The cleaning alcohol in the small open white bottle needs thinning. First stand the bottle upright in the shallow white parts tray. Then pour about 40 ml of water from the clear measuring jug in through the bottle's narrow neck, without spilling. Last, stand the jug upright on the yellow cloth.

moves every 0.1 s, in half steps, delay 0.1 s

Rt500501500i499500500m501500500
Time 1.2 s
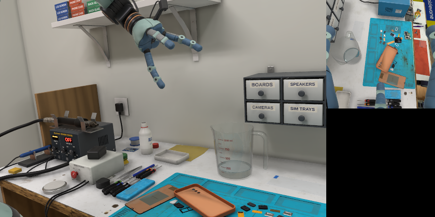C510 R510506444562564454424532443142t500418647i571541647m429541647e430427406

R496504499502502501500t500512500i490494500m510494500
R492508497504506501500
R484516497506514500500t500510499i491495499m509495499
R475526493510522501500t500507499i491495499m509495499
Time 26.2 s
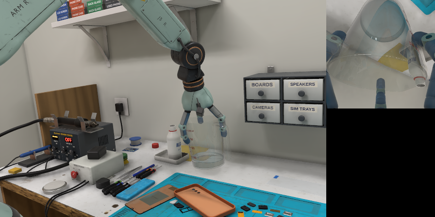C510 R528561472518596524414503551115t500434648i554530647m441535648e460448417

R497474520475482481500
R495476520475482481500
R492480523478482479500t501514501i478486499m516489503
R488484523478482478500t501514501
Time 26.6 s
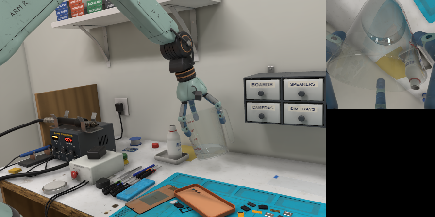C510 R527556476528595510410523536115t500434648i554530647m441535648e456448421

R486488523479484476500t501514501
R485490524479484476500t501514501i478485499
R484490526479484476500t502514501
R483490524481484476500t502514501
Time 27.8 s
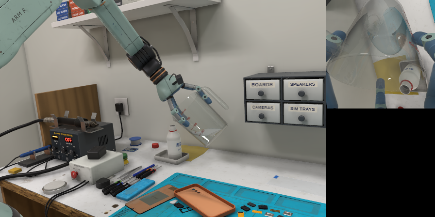C510 R521552487560580494420560501115t500434648i554530647m440534648e446450431

R500498500499500497500t502515501i477484499
Rt502515501
R497500501498500495500t502515501m514490503
R495500502494500492500t502515501
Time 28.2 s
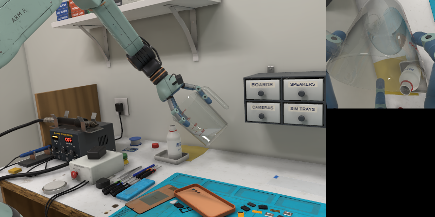C510 R521552487561579493421561501115t500434648i553530647m440534648e446450431

R492498504493500489500t502515501
R492496504492500487500t502515501m514491503
R492498504491500484500t502515501
R492498506489500483500t502515501
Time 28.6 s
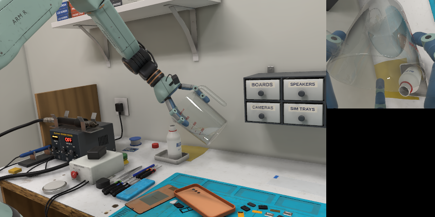C510 R520552487567574489426567498115t500434648i553530647m439534648e444452434

R492498504489502483500t502515501i478483499
R492498504492502487500t502515501
R493498502493500489500t502515501i478483498
R495496502493500489500t502515501
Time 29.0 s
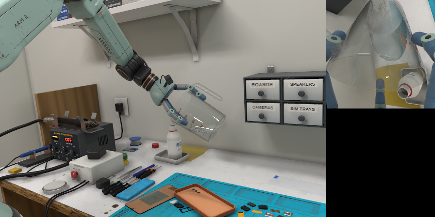C510 R519552488574565484433574493115t500434648i553530647m439534648e443455438

R495496502495500490500t502515501
R497498503496500492500t502515501i478482498
R497498501496500494500t502515501
Rt502515501
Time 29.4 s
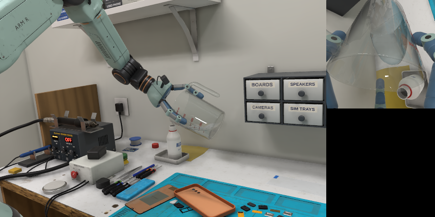C510 R518551488578560482438578491115t500434648i553530647m439534648e442456439

R497498501497500497500t502515501
Rt502515501
Rt502515501
Rt502515501
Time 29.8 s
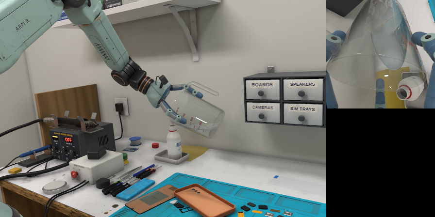C510 R518551489579559481439578489115t500434648i553530647m439534648e441457440

Rt502515501m513492503
Rt502515501
Rt502515501
Rt502515501
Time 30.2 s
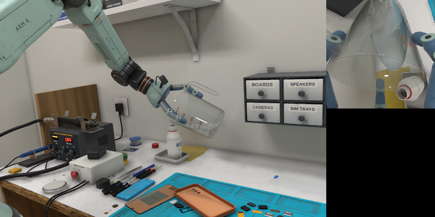C510 R518551488579559481439578490115t500434648i553530647m439534648e441457440

Rt502515501
Rt502515501
Rt502515501i479482498
R498498499499500497500t502515501
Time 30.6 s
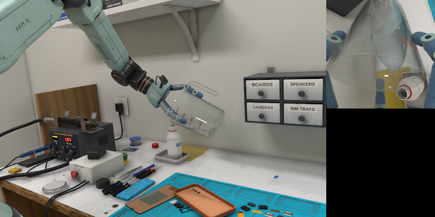C510 R518551488579559481439578490115t500434648i553530647m439534648e441457440

R498498499498500495500t502515501
R497498501t502515501i478481498
R497498501497500497500t502515501
Rt502515501i479482498
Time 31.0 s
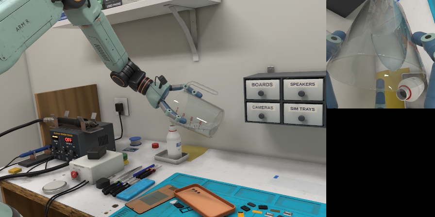C510 R518551489580557480440580489115t500434648i553530647m439534648e441458441

R497498501499500496500t502515501
Rt502515501
R500498500t502515501i479481498
R500498500498500499500t502515501
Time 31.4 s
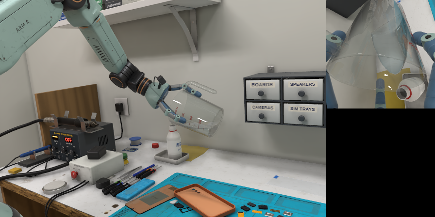C510 R517550489581555480442581488115t500434648i553530647m439534648e441458441

Rt502515501
Rt502515501
R500498500499500497500t502515501
Rt502515501
